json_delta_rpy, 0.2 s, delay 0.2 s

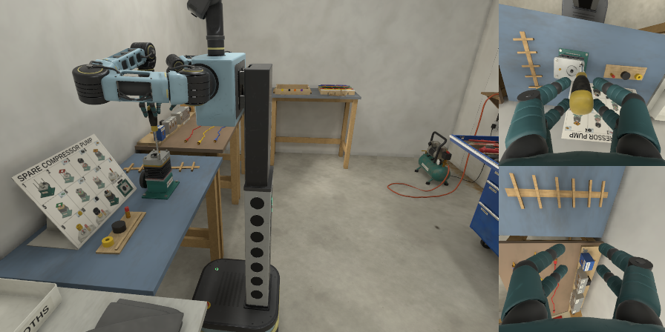R 404 -327 325, 36 -9 -93, 92 19 34, 46, tips 18 -31 131, 19 31 131, -19 31 131, -19 -31 131. L 314 27 378, -1 0 -100, -14 99 0, 30, tips 19 23 131, 19 -23 131, -19 -24 131, -19 23 131. Base. Camera -204 1111 667, 11 -90 -42, -99 -12 0

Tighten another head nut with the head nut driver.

{"left": {"position": {"x": 0.1, "y": -0.2, "z": -6.8}, "rotation": {"roll": -0.4, "pitch": -0.2, "yaw": 10.9}, "grip": 0.26}}
